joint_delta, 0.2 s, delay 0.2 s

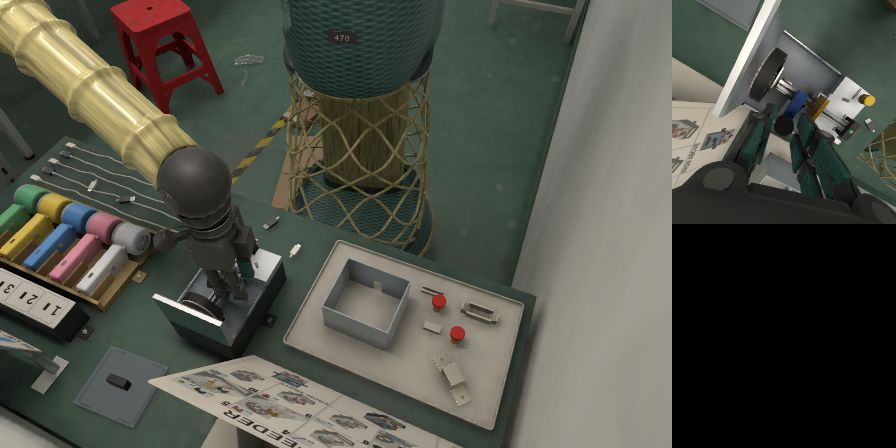R joints 117 32 58 103 108 69 150, 772 -89 143, 0 0 -100, -100 -3 0, 30. Torso joints 609. Base. Camera 1140 167 815, -59 -13 -79, -17 98 -4

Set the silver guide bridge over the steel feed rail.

R503454535466524524472512 B500500500
